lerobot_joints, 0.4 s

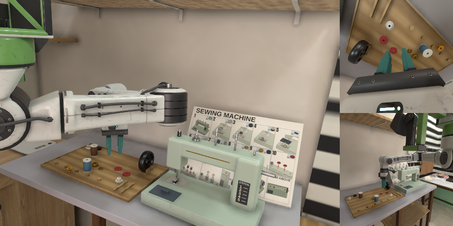R joints 30 90 -98 119 86 -84 35, 777 172 104, 0 -1 -100, -81 58 0, 31. Torso joints 414. Base. Camera 126 -556 540, 78 57 -27, 60 -79 6
{"j1.pos": 29.8, "j2.pos": 89.7, "j3.pos": -97.6, "j4.pos": 118.8, "j5.pos": 86.0, "j6.pos": -83.8, "j7.pos": 34.8, "grip.pos": 33, "t1.pos": 414.2, "forward.pos": 0.0, "left.pos": 0.0, "turn_left.pos": 0.0}

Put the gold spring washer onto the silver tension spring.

{"j1.pos": 21.3, "j2.pos": 84.9, "j3.pos": -102.2, "j4.pos": 115.0, "j5.pos": 79.9, "j6.pos": -81.1, "j7.pos": 35.0, "grip.pos": 33, "t1.pos": 416.6, "forward.pos": -0.1, "left.pos": 0.0, "turn_left.pos": 0.0}
